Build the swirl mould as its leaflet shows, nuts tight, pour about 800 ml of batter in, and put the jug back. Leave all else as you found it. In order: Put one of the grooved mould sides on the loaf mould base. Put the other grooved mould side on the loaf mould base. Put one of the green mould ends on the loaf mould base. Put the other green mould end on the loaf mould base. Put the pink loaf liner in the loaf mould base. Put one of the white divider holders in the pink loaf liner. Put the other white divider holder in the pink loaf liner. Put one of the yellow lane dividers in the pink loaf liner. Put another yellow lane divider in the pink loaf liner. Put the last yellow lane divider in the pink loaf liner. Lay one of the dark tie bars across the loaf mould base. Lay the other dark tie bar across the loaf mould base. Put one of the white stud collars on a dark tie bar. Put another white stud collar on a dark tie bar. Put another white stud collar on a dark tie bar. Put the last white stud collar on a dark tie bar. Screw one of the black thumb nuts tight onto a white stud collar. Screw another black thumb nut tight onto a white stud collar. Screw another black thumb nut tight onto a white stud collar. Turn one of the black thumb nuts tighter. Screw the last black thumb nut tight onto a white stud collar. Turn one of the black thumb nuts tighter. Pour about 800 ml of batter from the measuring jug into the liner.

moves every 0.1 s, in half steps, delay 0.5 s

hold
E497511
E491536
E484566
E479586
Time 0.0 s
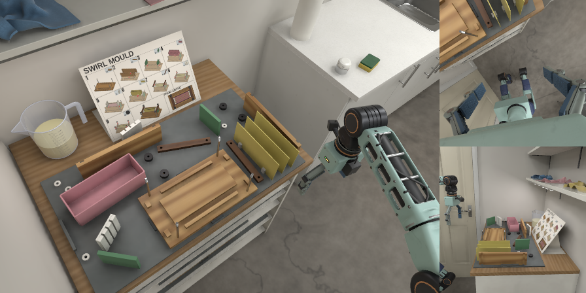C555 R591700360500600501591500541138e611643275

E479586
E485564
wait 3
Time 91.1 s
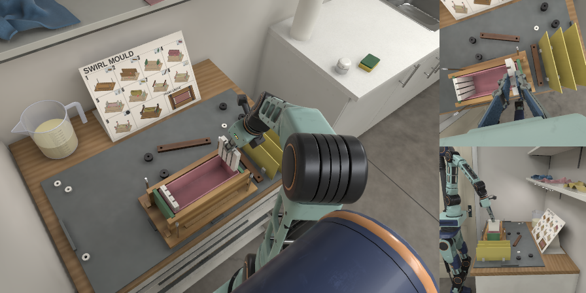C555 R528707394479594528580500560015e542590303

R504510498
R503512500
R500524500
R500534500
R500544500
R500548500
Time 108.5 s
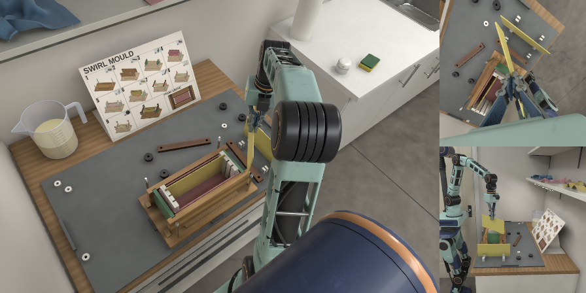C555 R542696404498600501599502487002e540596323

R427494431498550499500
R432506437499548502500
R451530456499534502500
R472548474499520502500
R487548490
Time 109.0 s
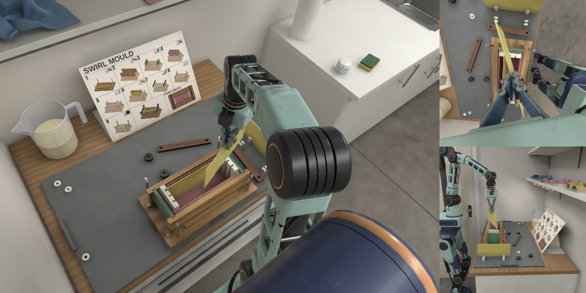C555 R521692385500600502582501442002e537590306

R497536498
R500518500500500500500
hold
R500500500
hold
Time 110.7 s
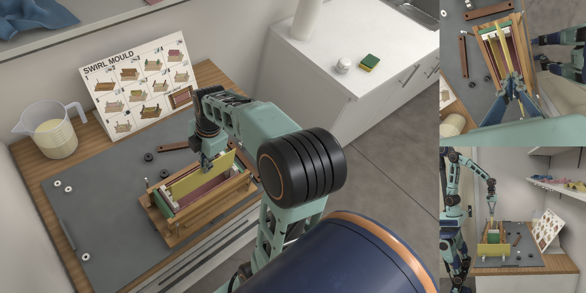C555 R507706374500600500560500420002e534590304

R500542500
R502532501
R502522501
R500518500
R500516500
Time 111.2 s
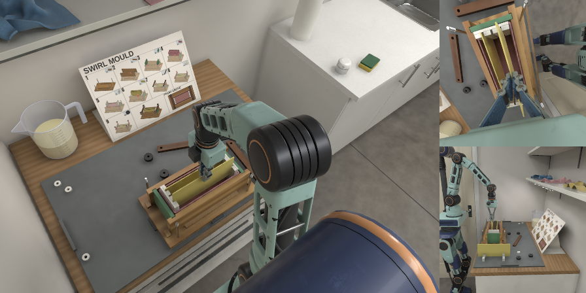C555 R507719374500600500560500420002e531592311

R500510500
hold
hold
R500504500500500500510
R500504500500500500507
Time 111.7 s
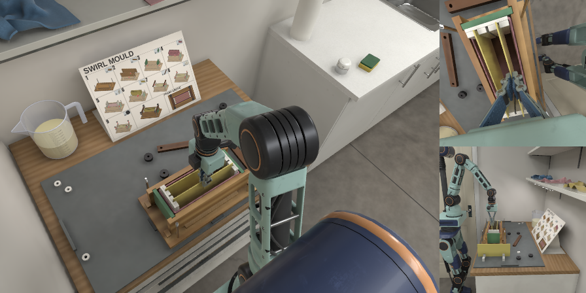C555 R507728374500600500560500420002e529594317

hold
hold
hold
hold
hold
R500484500
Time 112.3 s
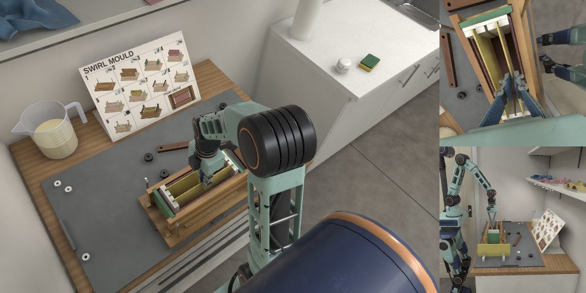C555 R507728374500600500560500420013e529594317

R500464500500502500500
R503440502500504500500
R510430510500508500513
R529440529500522500500
R548460546497538500500
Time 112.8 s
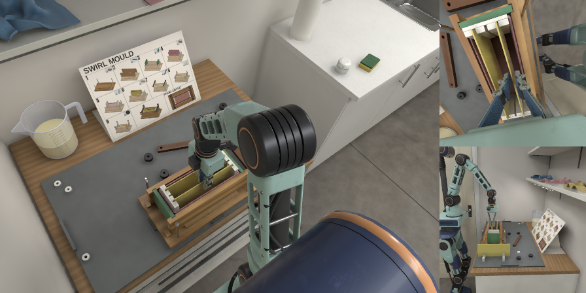C555 R507728374500600500560500420013e529594317

R563484562497550500500
R573500569497558500500e510514547
R575506571498558499500
R578506573500560500500
R575508571500558500500
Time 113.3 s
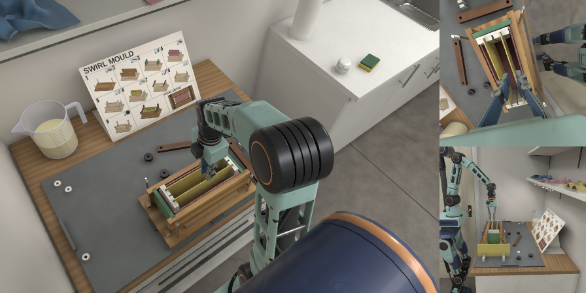C555 R510714377500600501553501415023e532591309

R575508571500558500500
R575506571500558500500
R575506571500560500500
R576506572500560500500
R573508572500558500500
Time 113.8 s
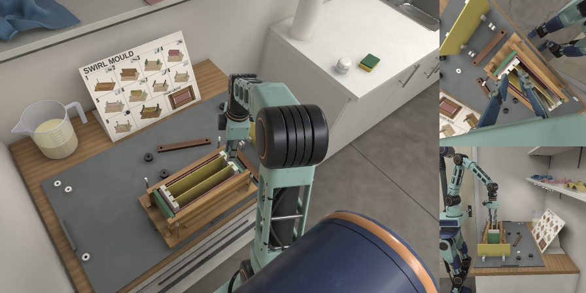C555 R529713394499600499504499400026e534595321

R570512567500556500500
R565522561500550497500
R547538545501536498500
R525548526501520498500
R512542511503510500500
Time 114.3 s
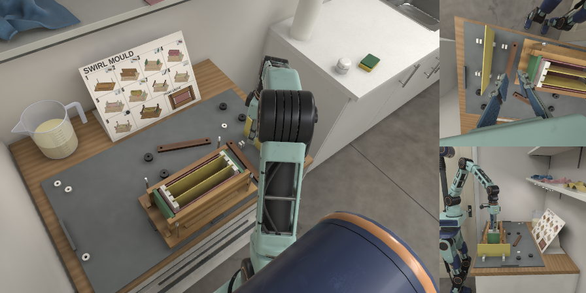C555 R550714413497600498450497413026e537604338

R503532502
R500518500
hold
hold
R500500500
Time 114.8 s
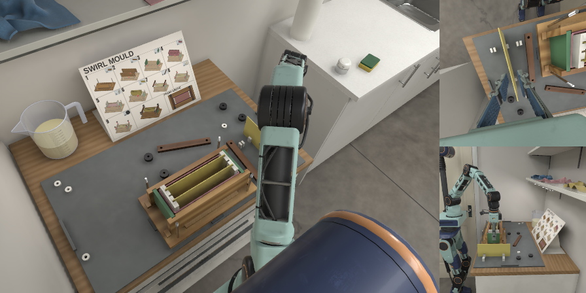C555 R564722427497600498421496439026e540616352

R503502500
R504512498498500499500
R505522496
R504532498e506508509
R501534498e507510510
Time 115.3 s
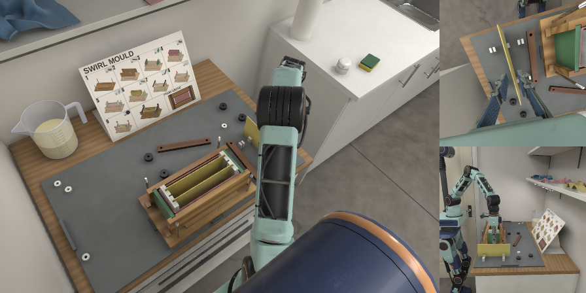C555 R565727427496600499420497440026e541618354

R500532500e503512510
R500524500e500510507
R500512500501500498500e500504503
hold
hold
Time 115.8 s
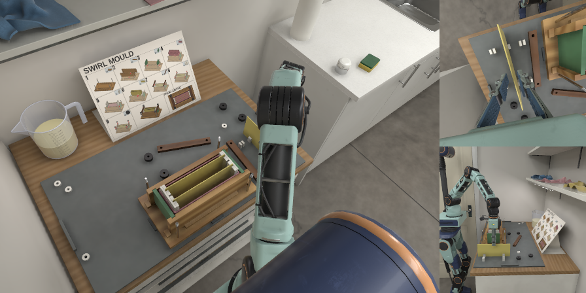C555 R566732427497600498420496440026e541619355

hold
R500500500500500500474
hold
hold
hold
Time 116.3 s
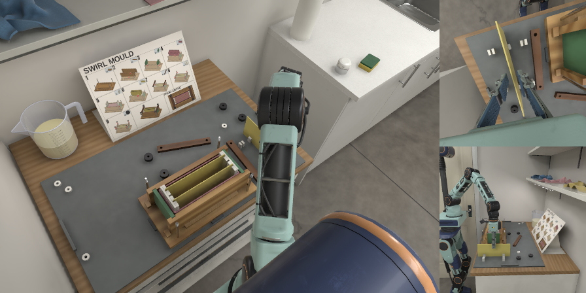C555 R566736427498600499420497440026e542621357

hold
hold
hold
hold
hold
hold
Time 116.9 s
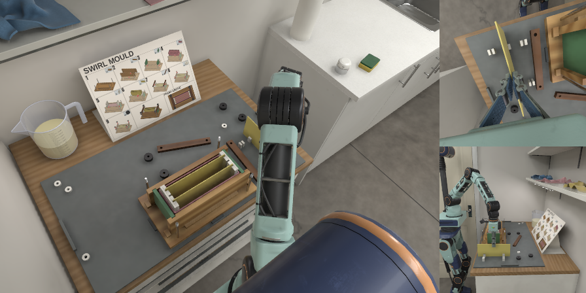C555 R566736427498600499420497440003e542621357

R500482500
R500460500
R500430500
R498410499
R490398493500494500500
R481396486500486500500
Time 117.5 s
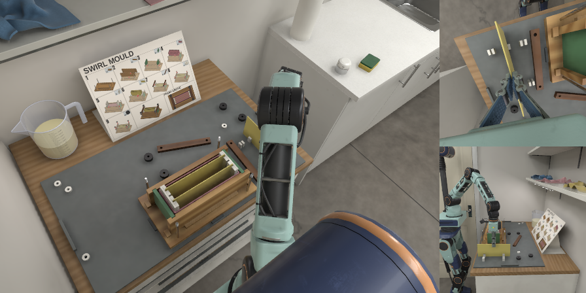C555 R565736427497600498420497440002e542621357

R467406471498474499500
R449420457500462500500
R433444445500452500500
R425464439499446502500
R422478437497442500500
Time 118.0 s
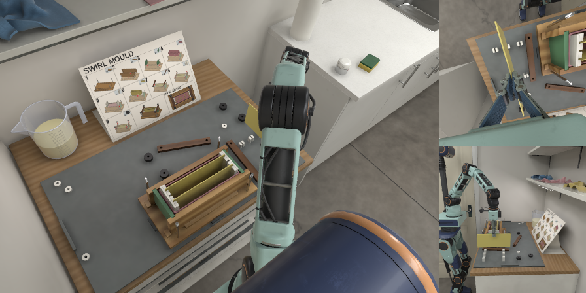C555 R564711425498600499423498436002e540611347

R421484436500442500500
R422486434500442500500
R423486436500442500500
R422486437499442502500
R421486436499442502500
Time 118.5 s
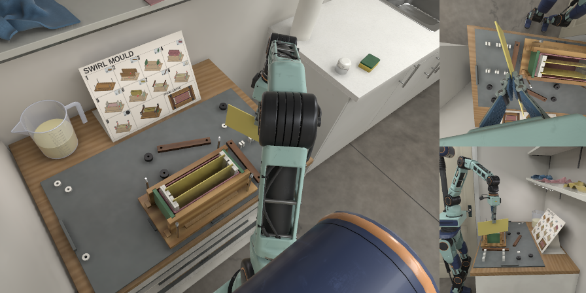C555 R546697411499600499458499409002e536599329

R423486436500444500500
R423486435500442500500
R425492439500444500500
R430504443497448500500
R448528459497464500500
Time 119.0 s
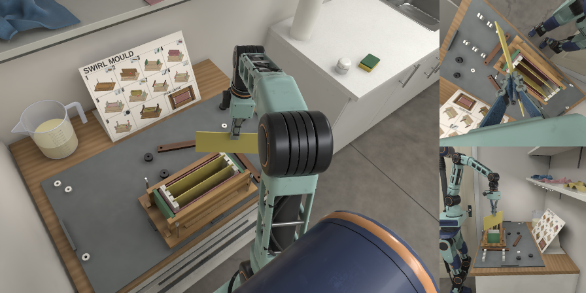C555 R524694394500600500512500401002e535592313

R471548476499480502500
R487548490499490502500
R497536498
R500520500
hold
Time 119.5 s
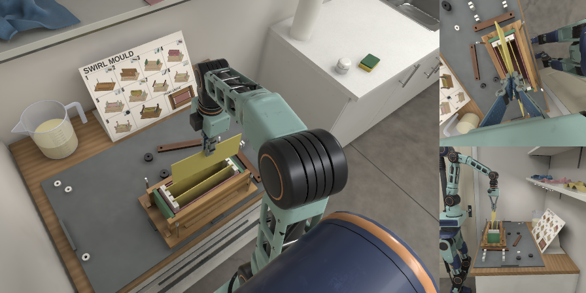C555 R507693380501600500554500416002e535590303

hold
hold
R499502504503500500500
R498504506503502500500
R498508503
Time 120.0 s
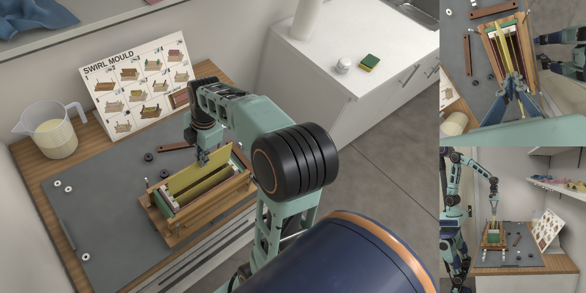C555 R504703377500600500560500420002e533591306

R499512502
R500520500
R500528500
R500538500
R502548501
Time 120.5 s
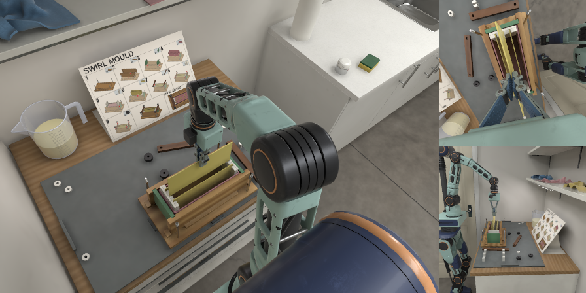C555 R504703378500600501559501419002e533591306

R502552501
R500550500
R500548500502500501500
R500544500
R500534500e498508523
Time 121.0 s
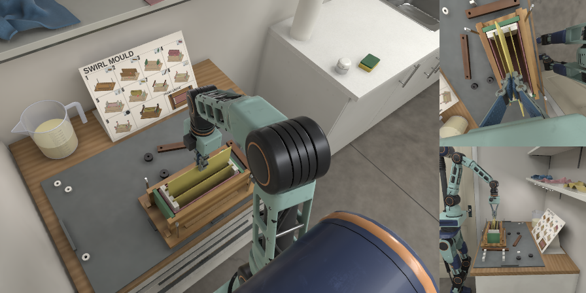C555 R504711378501600501559500419002e531592310

R499524502
R499518502
R500516500
R500508500
hold
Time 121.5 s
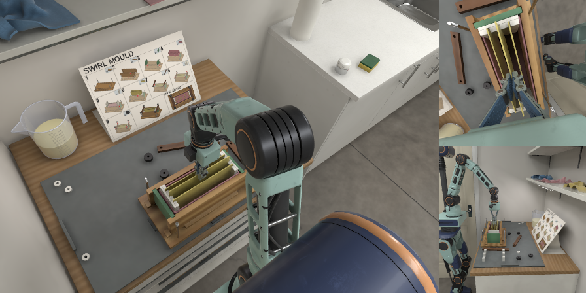C555 R504724379500600501559501419002e528594317

hold
R500504500500500500510
R500504500500500500507
hold
hold
hold
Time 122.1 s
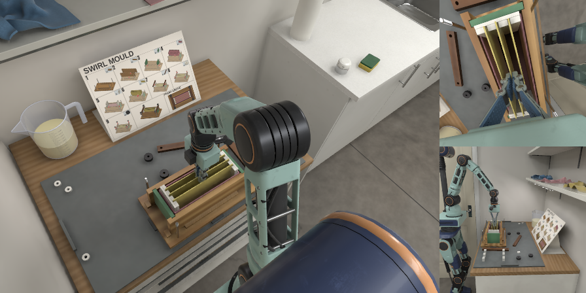C555 R504728379500600501559501419002e527596320

hold
R500480500
R499458502
R500436507500502500500
R500430520500504500535
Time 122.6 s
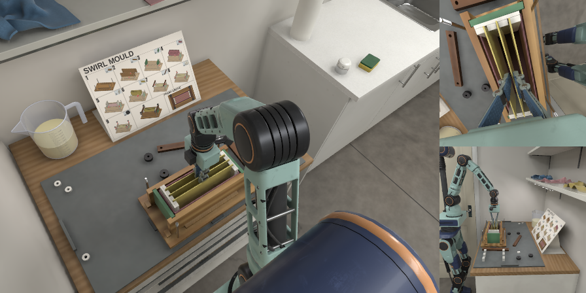C555 R504728379500600501559501419012e527596321

R501454553500510500500
R500486584498516499500
R498516603498520499500
R497528608500520500500
R500530607502522501500
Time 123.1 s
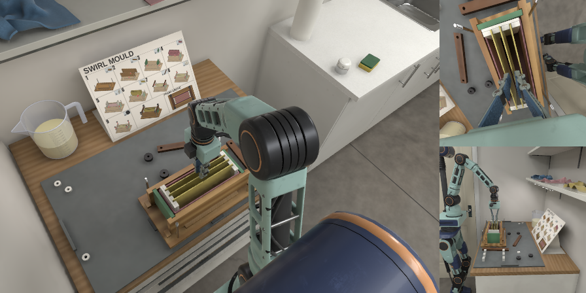C555 R504718380500600502558501419013e529594316

R502532608502522501500
R500538607502520501500
R499544602503518500500
R500562590503518500500
R499578574503516500500
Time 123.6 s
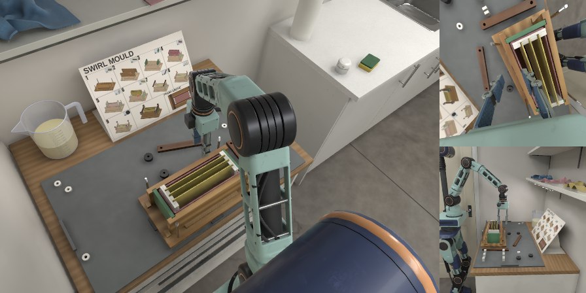C555 R504718404500600500545500411048e525600330

R501586553504510501500
R499584532
R499566514502502501500
R499542504e505520514
R500522500
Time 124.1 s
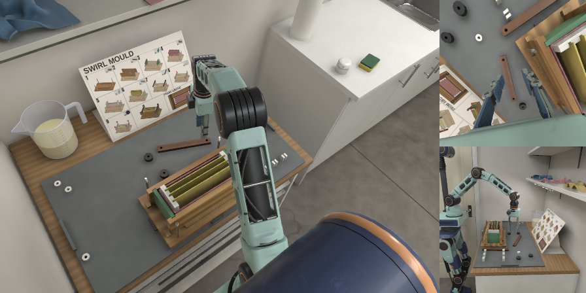C555 R504733432500600499527499404048e519623355

hold
hold
hold
R486500495
R469500492
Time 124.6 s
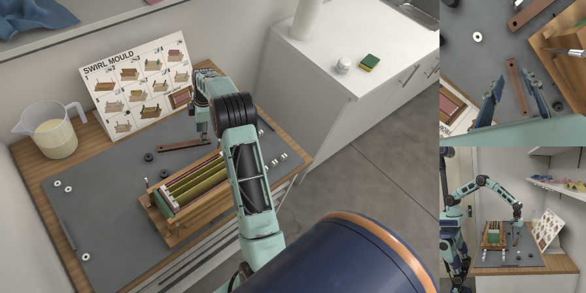C555 R504748436500600500524500403048e519633362

R445502484
R428502479
R415502474
R407502474
R407504474501498498500
R416508475
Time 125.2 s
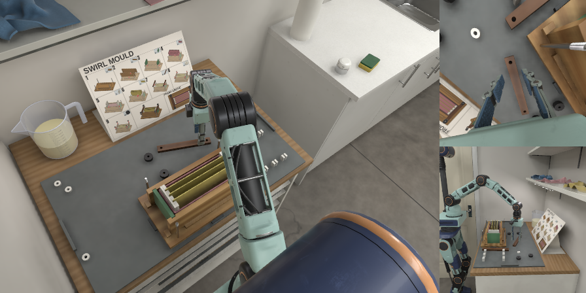C555 R501748435500600501524501403048e517633361

R449520485
R479534494
R496536502
R499528502
R500514500
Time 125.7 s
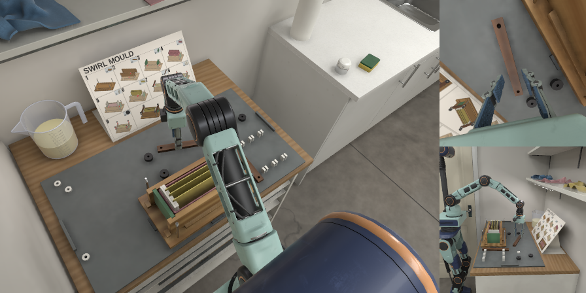C555 R478749429500600501525501403048e505634357

hold
hold
hold
R500500500500500500460
R500500500500500500460
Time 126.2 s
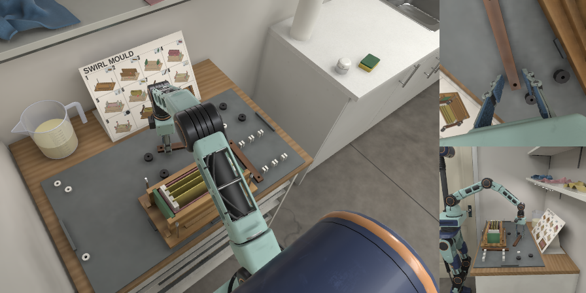C555 R471756427501600501525501403048e501640358

R500500500500500500460
R500500500500500500460
hold
hold
hold
hold
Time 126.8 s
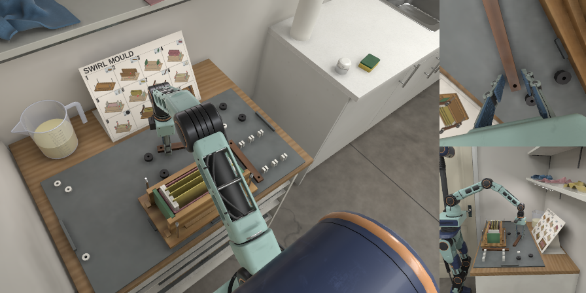C555 R471756427500600501525501403040e501640358

hold
Re488500493
Re475502486
Re470504483
R498496499e473504483
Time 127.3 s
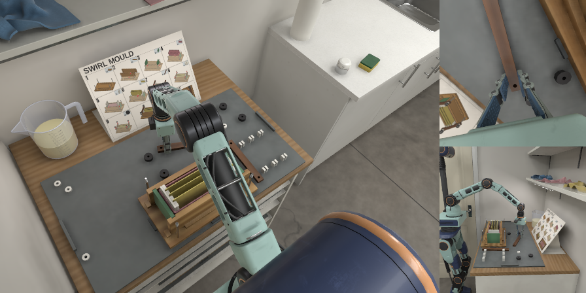C555 R471756427500600501525501403025e501640358

R498480499e486492485
R501458498e498478486
R502432494500496500500
R504420481500488500500
R508422456500470500500
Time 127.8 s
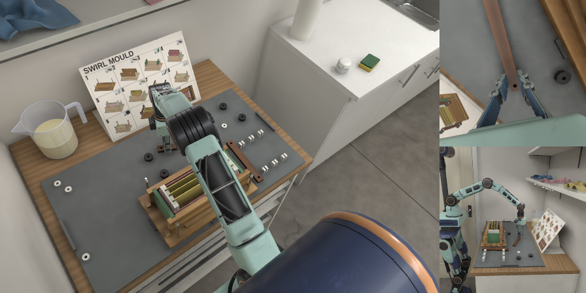C555 R471756427500600501525501403025e495640355

R511438431498454499500
R514452418498446499500
R514458411497442498500
R517462410497442498500
R516462412497442498500
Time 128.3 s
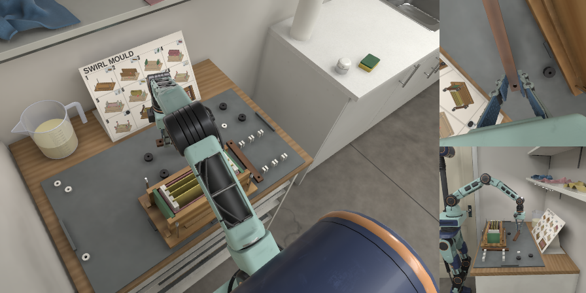C555 R472741424500600502532502405025e496632350

R514464414498442499500
R514462414498442499500
R514462414497442498500
R516462412497442498500
R516462412498442499500
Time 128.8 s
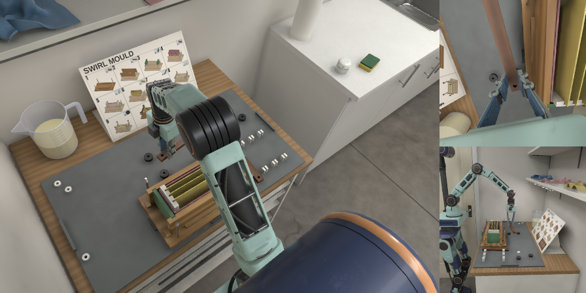C555 R475729401500600502574502433025e505611335

R514462411498442499500
R513462412498442499500
R514462414497442498500
R516462412497442498500
R513468415498444499500
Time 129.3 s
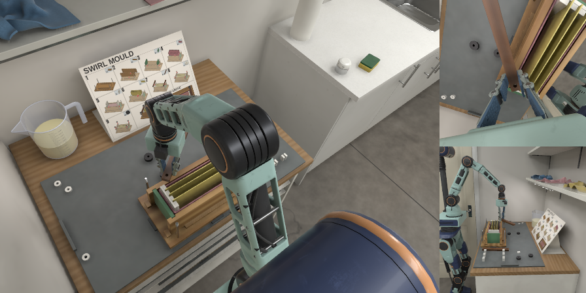C555 R479719378500600502598501482025e516598319

R513486422498448499500
R511512436498456499500
R506544462498474499500
R501564486498490499500
R500560497
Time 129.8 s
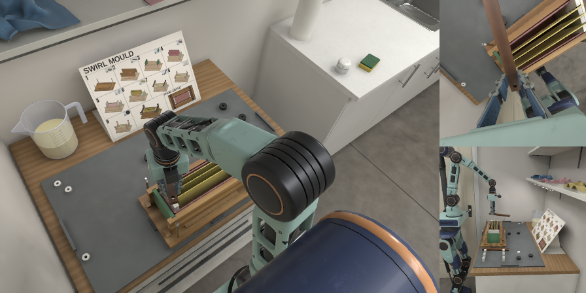C555 R483708352500600502591499540025e533589296

R500540500
R500518500
hold
hold
hold
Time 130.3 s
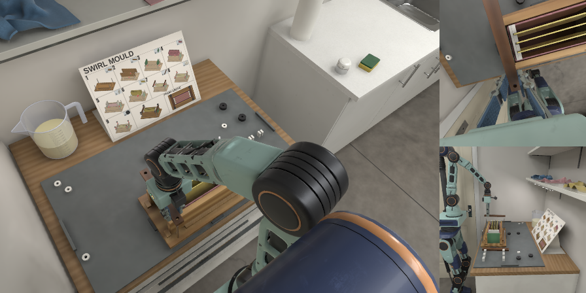C555 R485719342501600501580499560025e531589297

R499500502499500502500
R496502502499500504500
R499506502
R500512500
R500520500
R500524500
R500522500
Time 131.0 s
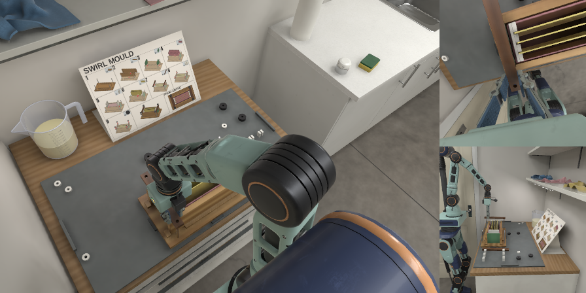C555 R484721342500600501580500560025e530590299

R500520500
R500518500
R500516500
R500510500
hold
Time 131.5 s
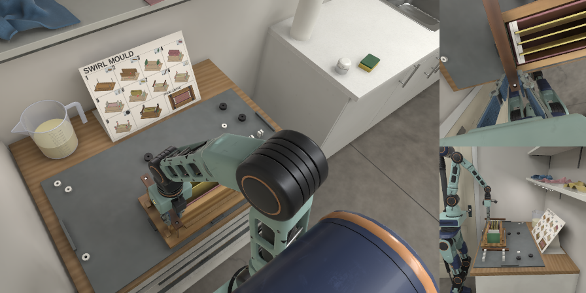C555 R484725343499600501580501560025e528590301

hold
hold
R500502500500500500513
hold
hold
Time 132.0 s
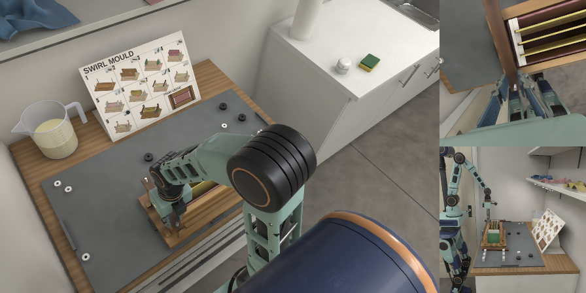C555 R484729343498600501580501560025e525591304

hold
hold
hold
R500484500
R502462501
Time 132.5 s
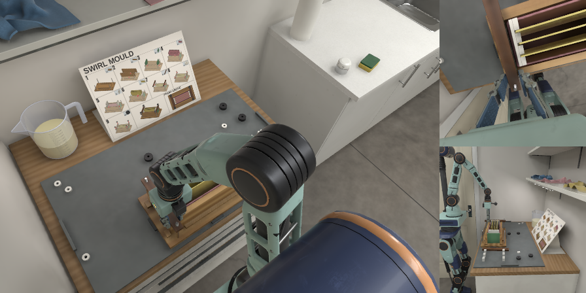C555 R484730343499600501580501560036e525591304

R503434502
R507422510498500499510
R517432538
R531458565497500498500
R541484585495502496500
R547502595495502496500
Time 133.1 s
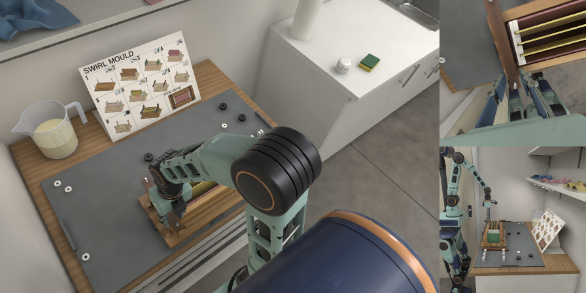C555 R484726343498600501580501560038e527590301

R547510597495502496500
R549510599496502495500
R550510597496502495500
R548510596
R548510596497502498500
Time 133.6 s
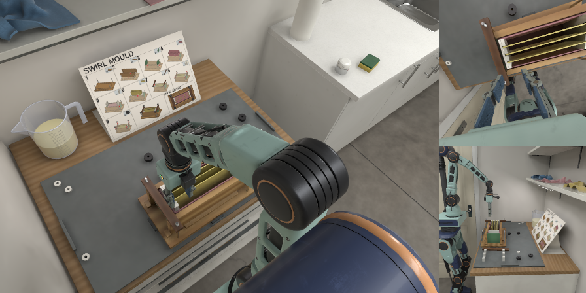C555 R491712355500600499581501559048e532589299

R548510596
R547510597498502496500
R548510596498502496500
R548510596498500496500
R547510595498500496500
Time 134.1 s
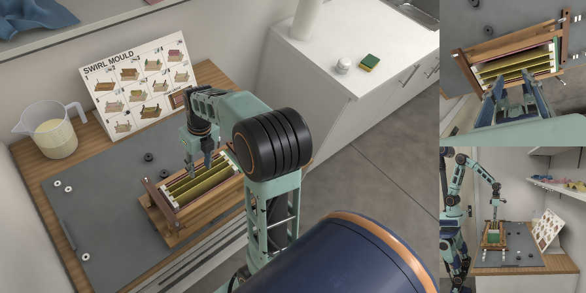C555 R504714381503600494582501558048e526594317

R547510595498502496500
R548512596497502498500
R546520592497502498500
R541534585
R527564560501500498500
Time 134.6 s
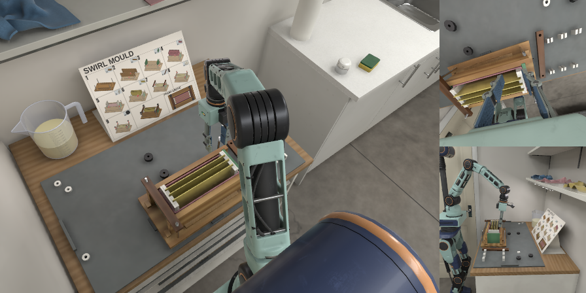C555 R517717407505599490582501557048e525605338

R515590531501500498500
R504596511
R499590502
R497566500
R498544499
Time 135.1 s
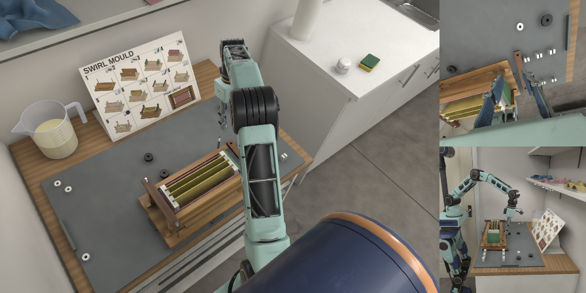C555 R531723434508599486583502555048e528628361

R500520500
R498506499
hold
hold
R504510498501500498500
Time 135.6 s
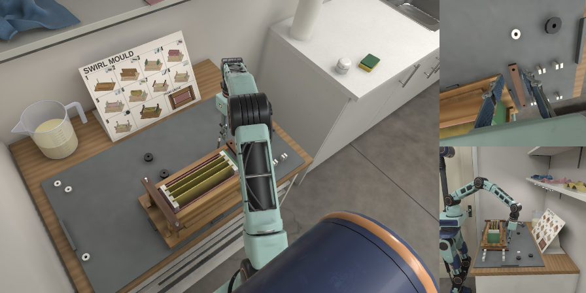C555 R532744436508599485583501555048e528638367

R508522499
R506530499
R503534500
R500530500
R500522500
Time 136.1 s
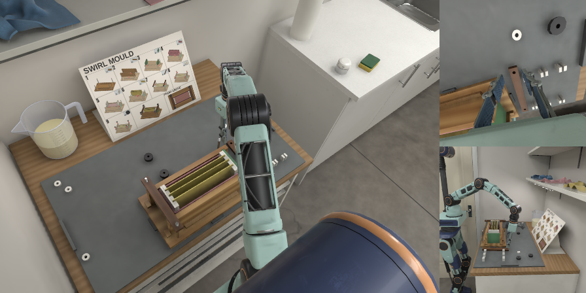C555 R532747436508599486583501555048e528638367

R500512500
hold
hold
R500498500500500500460
R500498500500500500460
